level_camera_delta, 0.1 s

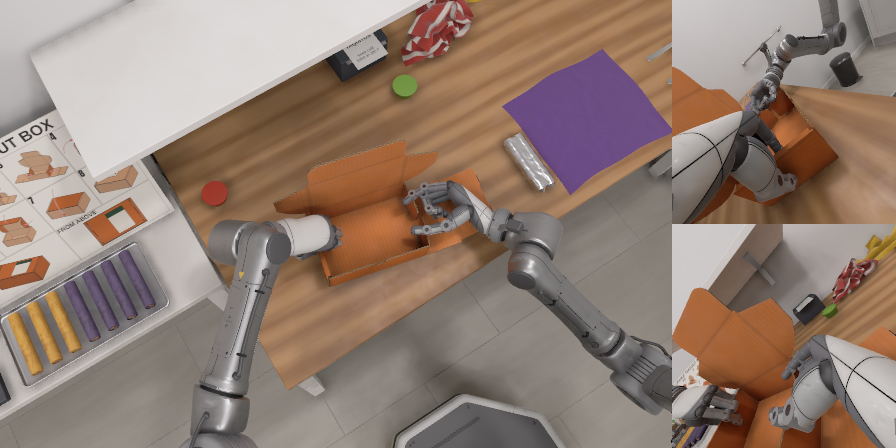R 117 1061 381, -95 20 -22, -21 7 97, 28, tips 14 20 134, 16 81 135, 7 47 80, -11 44 71. L -59 1093 323, 11 98 14, -94 15 -30, 11, tips 15 -31 134, 18 -62 133, 6 -56 74, -11 -46 62. Base. Camera 1136, -3 95 32, 100 3 0

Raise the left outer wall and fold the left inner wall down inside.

R499501500498503499494t501506500i500496500m500500500r500500500 L494508497499499497489t502484497i500506498m500504500r500500500 B500500500
